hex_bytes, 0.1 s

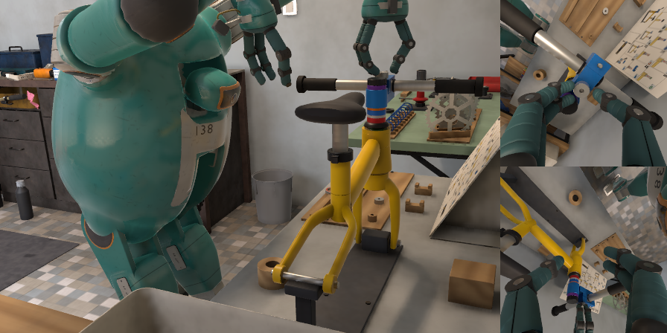R 38 131 967, 24 96 12, -44 0 90, 58, tips 0 -38 145, 12 37 147, -12 37 147. L 257 136 1051, -1 100 0, 99 1 14, 26, tips 0 22 145, 12 -21 146, -12 -21 146. Base. Camera 522, -2 30 95, 100 6 0

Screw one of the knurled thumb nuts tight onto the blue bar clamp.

8008008008008008008B28008008008008008008008008008087FD8097F680A553CB0800800800800800800800800800800800800
